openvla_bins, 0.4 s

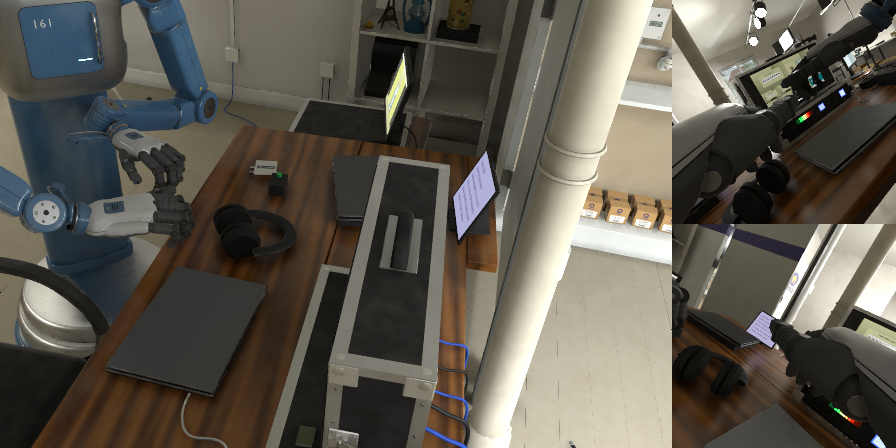R -390 35 1482, 39 54 75, 86 -50 -9, 0, tips 91 135 113, 32 114 149, 7 119 158, -19 111 150, -45 97 129. L -469 -68 1673, 31 94 14, -72 13 68, 0, tips 92 -136 113, 33 -114 149, 7 -119 158, -19 -111 150, -45 -97 129. Camera 1075, 6 -81 -58

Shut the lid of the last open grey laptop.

done
